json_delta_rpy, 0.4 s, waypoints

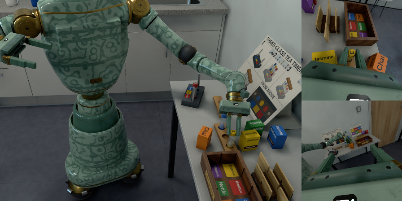R 416 -216 406, 47 86 -22, 87 -49 -5, 110. L 689 398 91, 65 -41 -64, -53 -85 0, 22. Base. Camera 1286 -210 808, -74 32 -59, 39 92 1

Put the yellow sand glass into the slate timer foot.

{"right": {"position": {"x": -0.2, "y": 0.1, "z": 0.1}}, "left": {"position": {"x": -5.9, "y": -1.0, "z": 21.1}, "rotation": {"roll": 0.0, "pitch": 0.1, "yaw": -0.2}, "grip": 0.12}, "base": {"forward": -0.1, "left": 0.2, "turn_left": 0.0}}
